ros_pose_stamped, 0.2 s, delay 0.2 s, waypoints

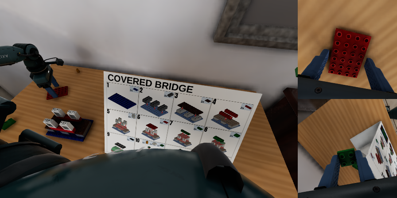R 440 -204 332, 1 1 -100, -99 16 -1, 31. L 359 635 24, 0 0 -100, -75 -67 0, 69. Base. Head 22 50. Camera 101 29 512, 59 24 -77, 37 -93 0
right_pose: {position: {x: 0.4398, y: -0.2045, z: 0.3323}, orientation: {x: -0.648, y: 0.762, z: 0.000, w: 0.005}}
right_gripper: {position: 0.0307}
left_pose: {position: {x: 0.3585, y: 0.6354, z: 0.0243}, orientation: {x: -0.913, y: 0.409, z: 0.000, w: 0.001}}
left_gripper: {position: 0.0689}
base: {forward: 0.0000, left: 0.0000, turn_left: 0.000}
head: {pan: 0.380, tilt: 0.878}

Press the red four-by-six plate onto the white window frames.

right_pose: {position: {x: 0.4397, y: -0.2046, z: 0.3324}, orientation: {x: -0.648, y: 0.762, z: 0.000, w: 0.008}}
right_gripper: {position: 0.0000}
left_pose: {position: {x: 0.3580, y: 0.6352, z: 0.0211}, orientation: {x: -0.913, y: 0.408, z: -0.002, w: 0.002}}
left_gripper: {position: 0.0172}
base: {forward: -0.0001, left: -0.0001, turn_left: 0.000}
head: {pan: 0.379, tilt: 0.878}
